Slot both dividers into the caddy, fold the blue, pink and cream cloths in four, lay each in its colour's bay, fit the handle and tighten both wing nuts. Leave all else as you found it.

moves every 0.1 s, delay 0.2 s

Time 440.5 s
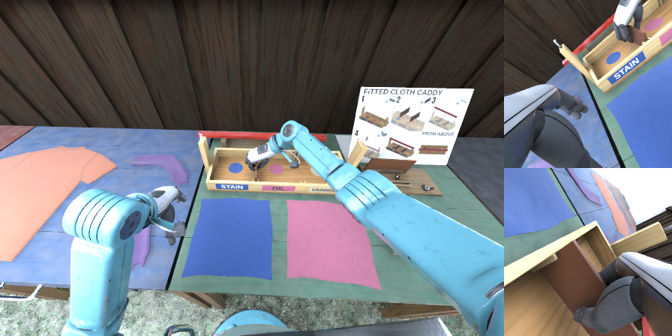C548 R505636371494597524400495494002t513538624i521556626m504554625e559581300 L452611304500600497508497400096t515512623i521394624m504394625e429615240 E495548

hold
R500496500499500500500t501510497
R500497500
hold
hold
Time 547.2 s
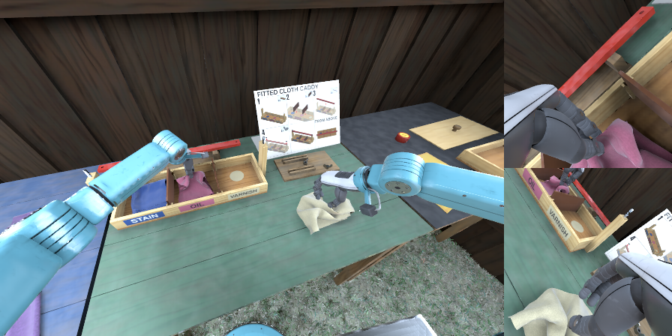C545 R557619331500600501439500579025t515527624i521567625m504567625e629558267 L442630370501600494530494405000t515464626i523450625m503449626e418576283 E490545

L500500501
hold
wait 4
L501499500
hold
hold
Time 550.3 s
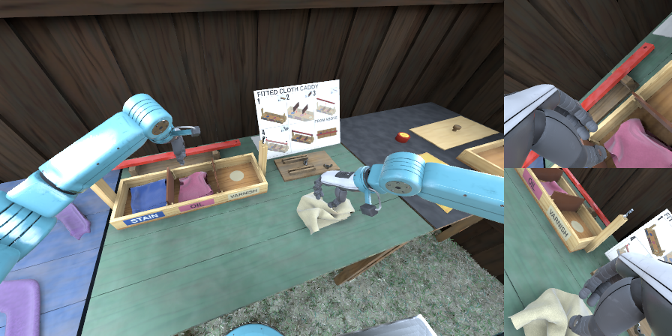C545 R557618330500600500439499579025t515527624i521567625m504567625e629558267 L444599357501600496529496405020t515471624i521435625m504436625e406568281 E490545

L501496494
hold
hold
B500500499
B500500493
B499498481
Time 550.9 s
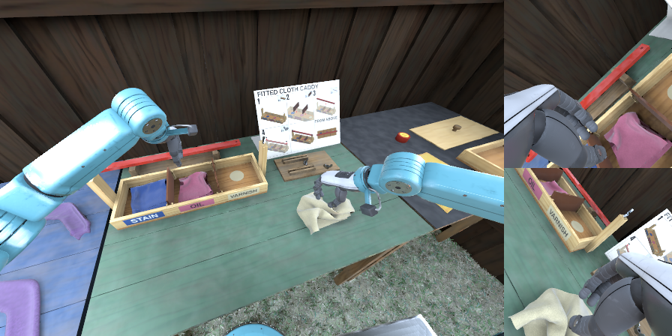C545 R557618330500600500439500579025t515527624i521567625m504567625e629558267 L445595352501600495530495405020t515471624i521435625m504436625e403567279 E490545

B499496466
B498494453
B498493443
B498492436
B498492431
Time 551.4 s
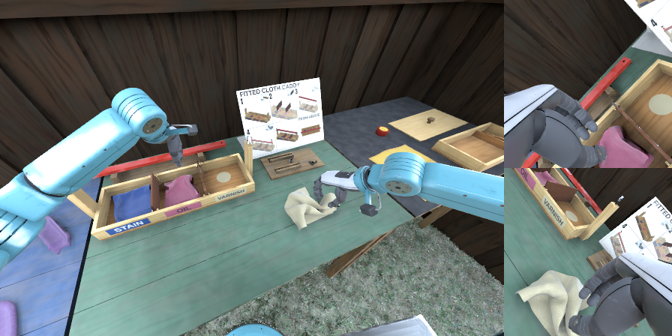C545 R557618330500600501439500579025t515527624i521567625m504567625e629558267 L445595352501600495529495405020t515471624i521435625m504436625e403567279 E490545

B497491429
B497491429
B497492432
L500500500 B498493438
B498494448
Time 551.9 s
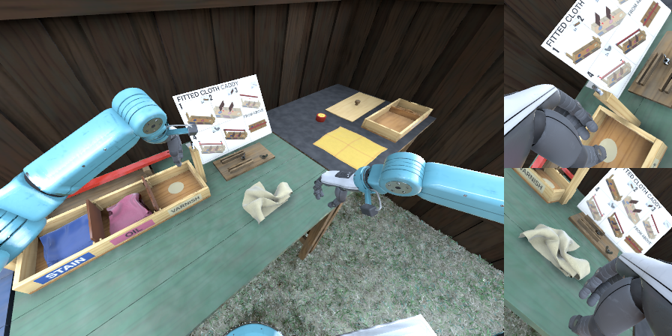C545 R557618330500600501439499579025t515527624i521567625m504567625e629558267 L445595352501600495530495405020t515471624i521435625m504436625e403567279 E490545

R500500500 B499495459
B499496471
B499498484
hold
hold
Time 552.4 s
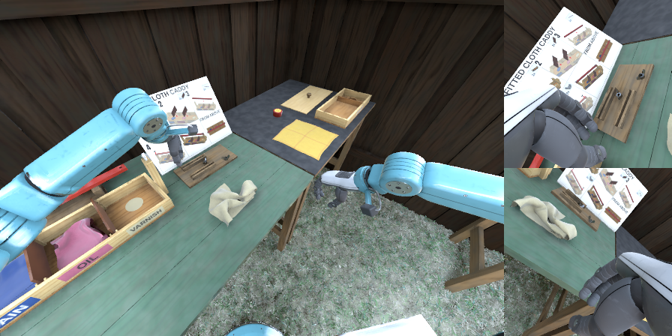C545 R557618330500600501439499579025t515527624i521567625m504567625e629558266 L445595352501600495530495405020t515471624i521435625m504436625e404567280 E490545

hold
hold
hold
hold
hold
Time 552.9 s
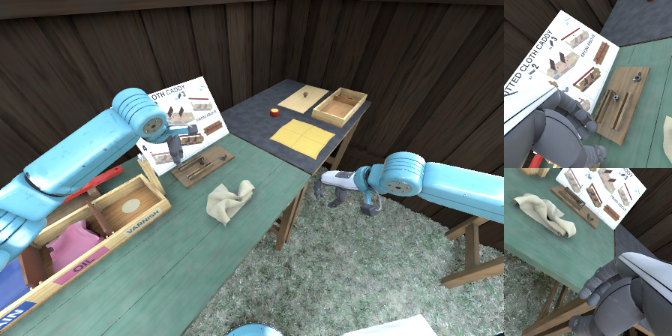C545 R557618330500600500439500579025t515527624i521567625m504567625e629558267 L445595352501600495530495405020t515471624i521435625m504436625e403567279 E490545

R490502501500498500500t500505500i500496500m500495500 L506508502500506500500t500494500i500504500m500505500
R479503502500497500500 L512517505501514500500
R464506505500494500500t500505500i500496500m500495500 L520529509501524500500i500504500m500505500
R452508506500492500500t500504500i500496500m500495500 L526537512502530499500t500495500i500504500m500505500
R444509506500491500500t500504500i500496500m500495500 L530542513502534499500t500496500i500504500m500505500
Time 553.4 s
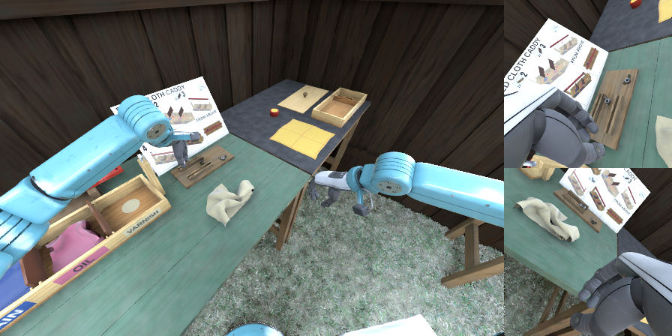C545 R551619331500600500436500577017t515531624i521563625m504563625e627562270 L448600353500600495516495401012t515466624i521439625m504440625e404569279 E490545

R441509507500491500500t500504500i500495500m500495500 L531543513502536499500t500496500i500504500m500506500
R440509507500490500500t500504500i500495500m500495500 L530542513502535499500t500495500i500504500m500506500
R440510506500490500500t500504500i500495500m500495500 L528540513503533498500t500495500i500504500
R440510506501491500500t500504500i500495500m500495500e451516527 L522531510503526498500i500505500
R440509507501491500500t500504500i500495500m500496500 L515521507502518499500i500505500
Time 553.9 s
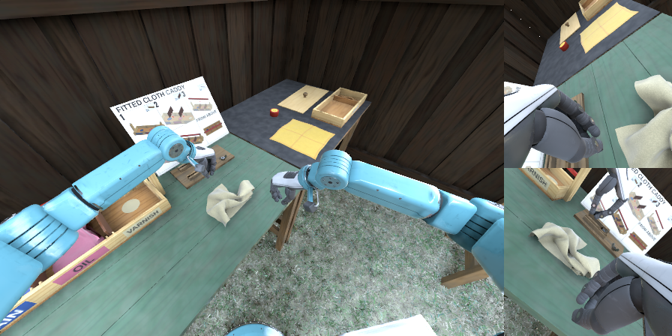C545 R521624335500600500424500565005t515536624i521557625m504556625e607579286 L464622360499600498455498410000t515460625i521444625m504448626e411576280 E490545

R443508507500491500500t500504500i500495500m500497500 L508511503501509500500t500493498i499504499m500503499
R449508505500491500500t500501500i500499500m500499500 Lt501484494i499509496m500505497
R461506504501493501500t500508498i499494498m500497499
R474504503501496501500t501517494i499488495m500494497 Lt501492497i500504498m500502499
R487502502t503525489i498483492m501492496 Lt501497499i499501499m501500500
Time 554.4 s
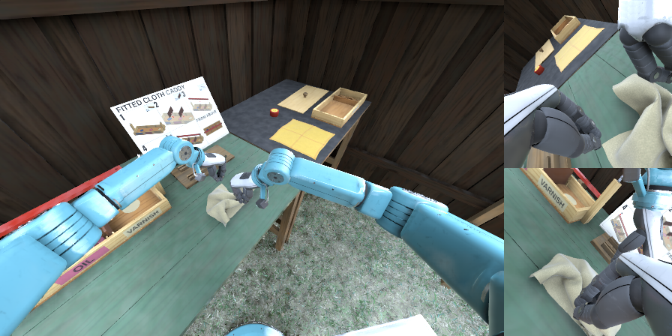C545 R491629338501600500414501551000t515540625i521552626m504551625e581585298 L470630363500600500437500423000t515456624i521448625m504451625e419577282 E490545

Rt502517493i498488495m501495497 Lt500498499i499501499
Rt501507497i498494497m500499499 Li500502499m500501500
Rt500500499i499498499m499501500
hold
R500502500t500501499 L500502501m500501499
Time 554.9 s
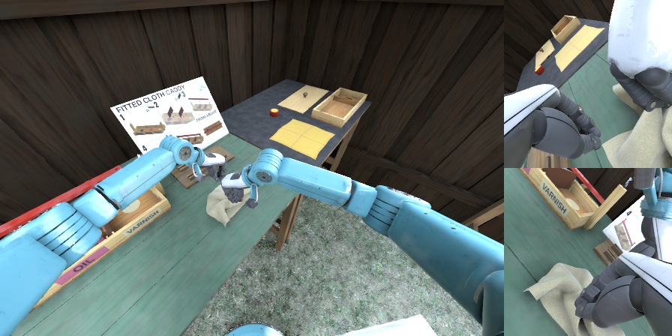C545 R486630339500600500413500549000t514543624i521551625m504549624e574586300 L469630363500600500437500422000t515457624i521446625m504450625e419577282 E490545

R500508500i500498499 L500508501
R500515501 L500515501t501496499i499503499
R500521502 L500521501
R500523501 L500522502
R500519500 L500519501500501500500
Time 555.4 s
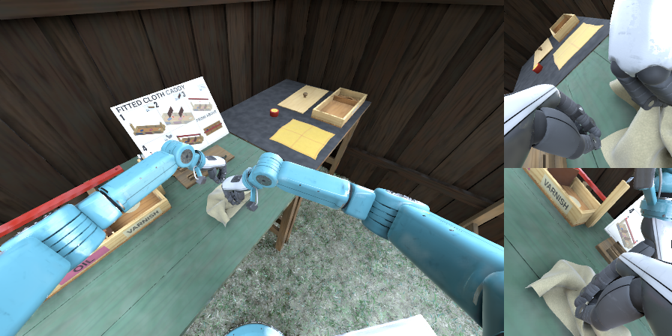C545 R486634339500600500413500549000t514542623i522552625m504549624e574587299 L469634363500600500437500422000t515456624i521446625m504450625e420579282 E490545

R500514500t501507497i500494498m501497499 L500515500
R500511500t502516494i499488496m501494498 L501511500
R500509500t503524489i498483492m501492496 L500508500m500502500
R500505501 L500505500t501487495i499509497m501505498
R502503500t504522490i497484492 L498504500500498500500t503478490i499514494m501508496
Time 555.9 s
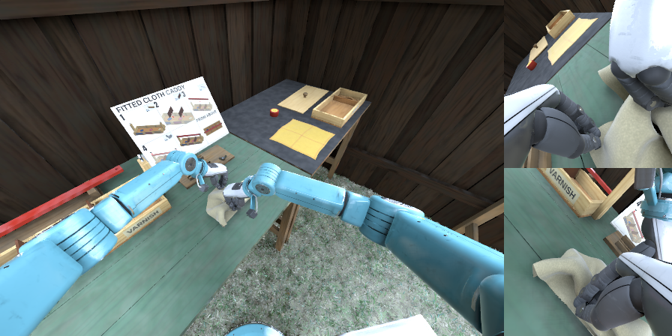C545 R486643339500600500413500549000t515544623i523550625m505548624e573590297 L470643363500600500436500423000t515456624i521447625m504450625e424581282 E490545

R506503499 L495504498499493500500t503475488i499516492m501508495
R511503497 L490504496499486500500m500508496
R517503495 L484504493500478501500i496514493e479506490
R521503494 L481503491500471501500t502483491i494508496
R522503494 L480501489500469500500t503490495m501503499
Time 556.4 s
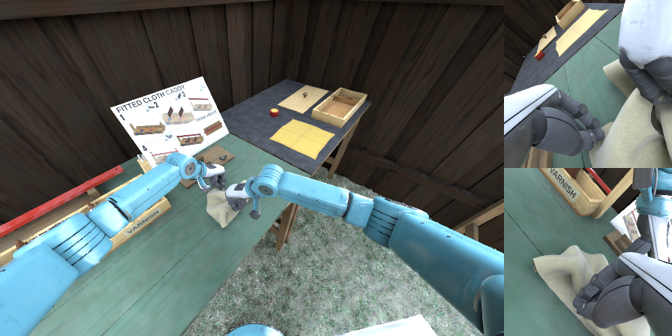C545 R488643339499600501413499549000t515546622i523550625m505548624e575591296 L468643363501600500444500417000t516449622i526453623m504453624e422583280 E490545

R521503495 L480501486500469500500i497507497m501502499
R519503497 L481501484500471500500t504491495i499508496
R516503498 L482501483500472500500m500499501
R515503498 L482501482500473500500
R515503499 L482501481499474501500i497507497
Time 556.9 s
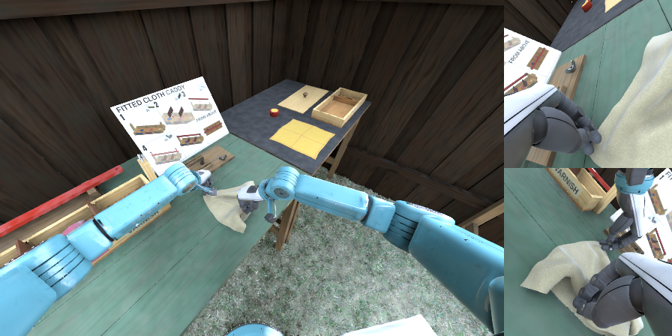C545 R499643336499600501413499549000t515547622i523549625m505548624e584590293 L457643356501600500499500400000t514442618i522455622m505460620e414588273 E490545

R515503499 L483501481499474501500
R515503499 L483501482500474501500
R515503499 L483501481500474501500i499508496e500507493
R514503499 L484501482499475501500
R512503499 L486501486499480500500
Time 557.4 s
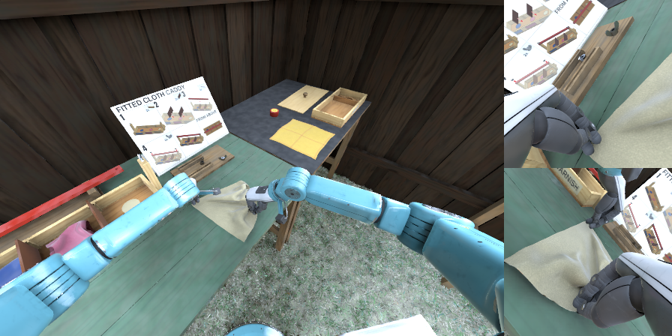C545 R506643336499600501413499550000t515547622i523549625m505548624e590589291 L448643346500600501545500411000t513442618i520455622m505461619e413594267 E490545

R509503499 L491501490499486500500
R505503499 L495501494500492501500
R503503499
hold
hold
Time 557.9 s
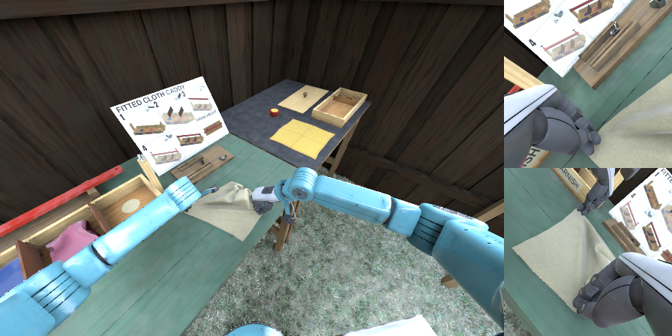C545 R509643336499600501413499549000t515547622i523549625m505548624e594588290 L443643340500600500568500426000t512442618i519455621m505461619e413596264 E490545

hold
R502495500e502494503 L500492501
R502486500499501499500t503519491i496485493 L500484501499501500500t505491496m500497502
R500477500499506500500t502508496i497493496m500501499 L503477503500505499500t504502500i501499500m499489504
R498475501500513501500t501487501i499511500m499515501 L508476504500511498500t503522506i501482504m498474507
R497483502500522502500t501473502i501526501m499528503 L513483508500520498500t501536506i502470505m498465507
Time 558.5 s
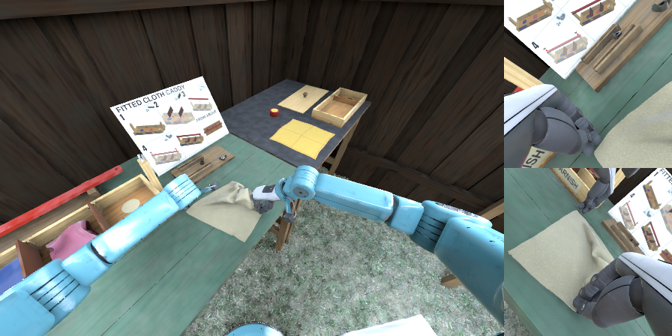C545 R510640335500600500413500550000t515547622i523550625m505548624e595586291 L443640340500600500567500426000t512442618i519455621m505461619e413596265 E490545

R497494502499529502500t500471502i500521501m499523502 L518493512500528497500i502471505m497468506
R497499502499532502500i499517500m500515500 L521498513501531497500t499537507i503472507m498469508e490491503
R497499502499533503500t500492500i499506499 L521498513501532497500i504472508m497472510
R496498502499533503500 L521498513501532496500t498535508i504471509
R497499502499533502500 L521498513501531496500t497535508i504474508
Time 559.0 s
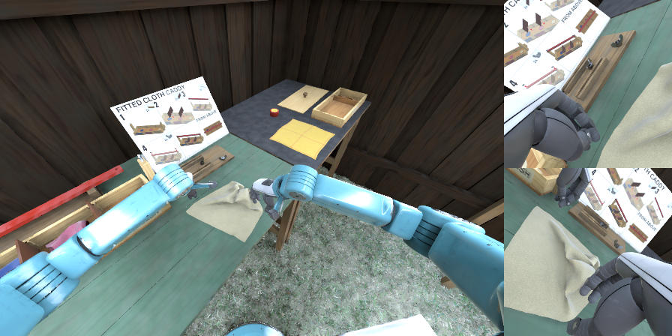C545 R509633336497600499441499581040t515519624i522574626m504574626e592590289 L451633345503600500534498406000t514442614i521453619m505455613e409591267 E490545

R497499502499533502500 L520499513501530496500t497535507i504476507m497474511
R496499502500533502500e470513499 L519499512501528496500t499520502i499492501m500484504
R496500502500532502500 L515499510501522497500t501510502i498496500m501492502
R497500502499530501500 L510499507500515498500i498498499
R497499501499523501500 L505499503500507499500i498499498
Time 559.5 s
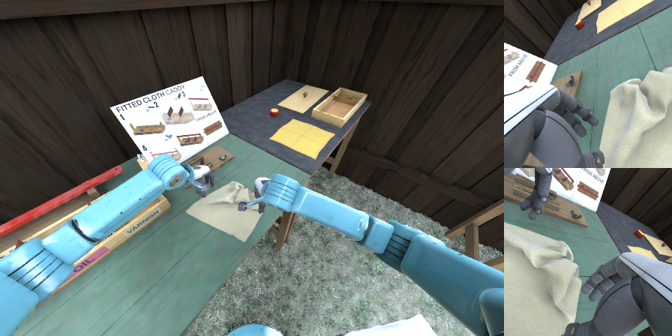C545 R507632337491600501498499600045t515517624i521577625m504577626e579599286 L462632351508600497479499402037t512478621i525425628m502427624e408586271 E490545

R498499501500515501500 Lt501500501
R499500501500508500500 L500501500m501500500
Lt501500501
Lt501500501
Lt502500501i499500499
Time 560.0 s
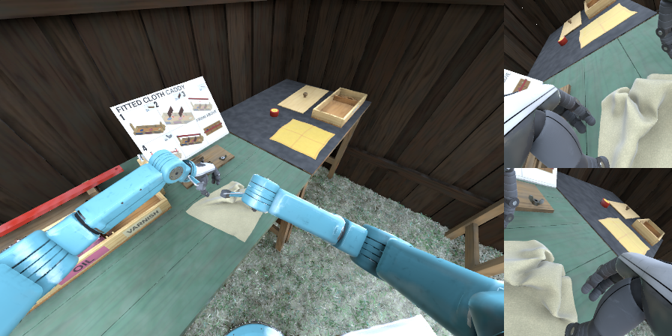C545 R506632338490599504534500594045t515517624i521577625m504577626e568602286 L465632353510599496466500406046t513483623i522423626m503423625e409585273 E490545

Re503497503
Re508489512
Re512480520 L500500500
Re513475524
Re512472524
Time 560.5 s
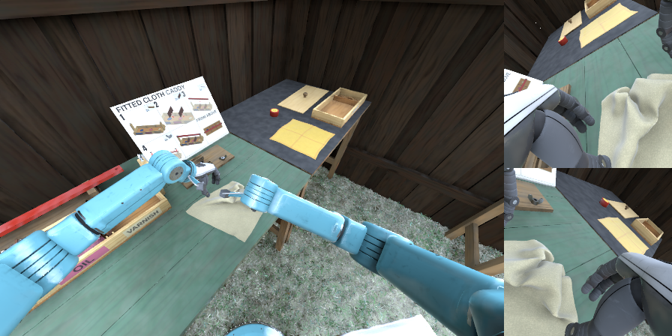C545 R505632338490599504534500594045t515517624i521577625m504577626e569600288 L465632353510599496466500406046t515483624i521423625m504423625e409585273 E490545

Re509471523
Re507470522
Re504469521
Re502467520
R498501497e498472516 L498501498
